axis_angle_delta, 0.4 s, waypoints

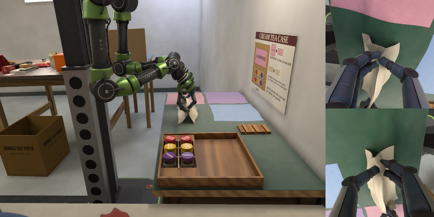R 410 -63 71, 0 0 -100, -100 7 0, 0, tips 0 -6 142, 12 7 144, -12 8 145. L 414 117 71, 0 0 -100, 100 7 0, 0, tips 0 6 141, 12 -6 144, -12 -5 145. Base. Camera 372 -1144 487, -7 93 -35, 100 6 -5

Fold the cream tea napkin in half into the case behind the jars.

right position: 0.1 -1.0 5.0; rotation: 0.24 -0.53 -0.82 0.4; thumb: 0.0 1.3 -0.7; index: 0.0 -1.1 -0.5; middle: 0.0 -1.1 -0.5
left position: 0.0 0.0 5.0; rotation: -0.64 -0.55 -0.53 0.4; thumb: 0.0 -1.2 -0.6; index: 0.0 1.1 -0.5; middle: 0.0 1.2 -0.6
base: 0.0 0.0 0.0
